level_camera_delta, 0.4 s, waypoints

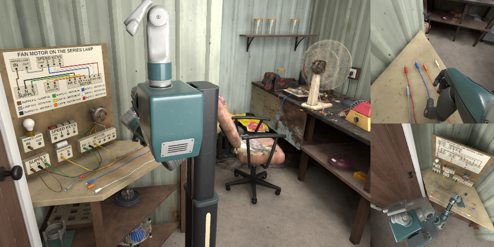R -253 635 1376, -33 85 42, 94 28 19, 19, tips 17 23 107, 17 71 108, 6 43 74, -10 40 66, -22 39 59. Base. Camera 1520, 0 35 94, 100 0 0

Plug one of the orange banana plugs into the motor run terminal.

R582516554500521482499t500501500i499501500m500500499r500500500l500500499 B500500500
